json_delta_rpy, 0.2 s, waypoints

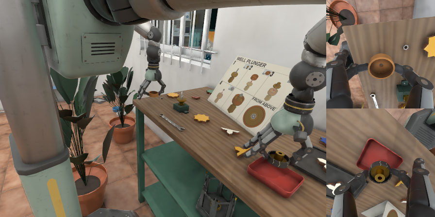R 388 -473 76, 0 0 -100, -50 87 0, 50, tips 0 -36 145, 23 84 143, 0 31 147, -23 84 143. L 465 196 47, 0 0 -100, 94 -33 0, 50, tips 0 36 134, 23 -80 145, 0 -31 131, -23 -85 142. Base. Camera -138 -559 401, 61 68 -41, 75 -66 4

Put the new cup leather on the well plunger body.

{"right": {"position": {"x": 0.1, "y": -1.1, "z": -9.3}, "rotation": {"roll": -0.3, "pitch": -0.1, "yaw": 0.1}, "grip": 0.28, "thumb": {"thumb_x": 0.0, "thumb_y": 8.5, "thumb_z": -1.1}, "index": {"index_x": 0.0, "index_y": 3.8, "index_z": -2.8}, "middle": {"middle_x": 0.0, "middle_y": -13.5, "middle_z": -2.8}, "ring": {"ring_x": 0.0, "ring_y": 3.8, "ring_z": -2.8}}, "left": {"position": {"x": 0.4, "y": 0.2, "z": -0.4}, "rotation": {"roll": -0.1, "pitch": 0.0, "yaw": 0.0}, "grip": 0.28, "thumb": {"thumb_x": 0.0, "thumb_y": -6.2, "thumb_z": -1.3}, "index": {"index_x": 0.0, "index_y": 1.4, "index_z": 0.4}, "middle": {"middle_x": 0.0, "middle_y": 8.0, "middle_z": -2.1}, "ring": {"ring_x": 0.0, "ring_y": 3.3, "ring_z": 1.8}}, "base": {"forward": -0.2, "left": 0.0, "turn_left": 0.0}}
